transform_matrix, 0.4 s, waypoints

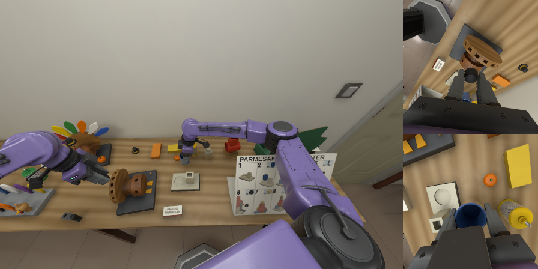R 549 -110 953, 5 21 -98, 94 -34 -3, 56. L 482 208 1091, 4 -26 -97, 99 14 0, 27. Base. Camera 126 -31 1547, 65 -27 -71, -38 -92 0
right matrix: 0.339 0.940 0.046 0.549 0.916 -0.340 0.212 -0.110 0.214 -0.030 -0.976 0.953; gripper: 0.056
left matrix: -0.137 0.990 0.036 0.482 0.956 0.142 -0.258 0.208 -0.260 0.000 -0.966 1.091; gripper: 0.027
base: 0.000 0.000 0.000

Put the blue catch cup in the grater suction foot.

right matrix: 0.123 0.992 0.031 0.484 0.956 -0.127 0.263 -0.048 0.265 -0.003 -0.964 0.939; gripper: 0.052
left matrix: -0.136 0.990 0.037 0.482 0.956 0.141 -0.258 0.208 -0.261 0.000 -0.965 1.091; gripper: 0.023
